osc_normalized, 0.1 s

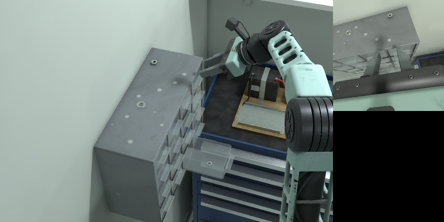R 550 -561 1495, 80 0 -60, 0 -100 0, 37. Camera 266 404 2393, 27 -63 -73, -94 -34 -5

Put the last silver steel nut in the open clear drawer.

[0.148, -0.022, 0.004, -0.001, -0.013, -0.003, 0.32]
